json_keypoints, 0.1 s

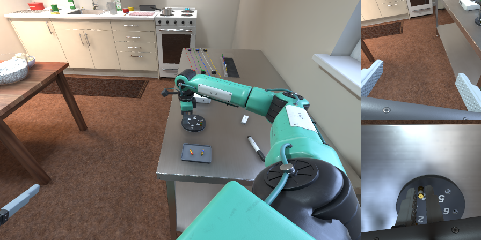R 568 -544 40, 0 -1 -100, 77 -64 0, 14. L 535 53 233, 58 -72 -38, -82 -50 -29, 110. Camera 115 -62 586, 55 -54 -64, -70 -71 0
{"right": {"points": [568.2, -543.0, 160.1, 555.2, -533.0, 40.0, 581.2, -554.4, 40.1]}, "left": {"points": [466.0, 140.0, 278.5, 481.9, 21.0, 213.7, 588.2, 85.5, 251.5]}}

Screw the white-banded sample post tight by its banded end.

{"right": {"points": [568.2, -542.9, 160.2, 551.9, -540.1, 40.2, 585.0, -546.7, 40.3]}, "left": {"points": [466.0, 140.0, 278.3, 481.9, 20.8, 213.7, 588.2, 85.4, 251.5]}}
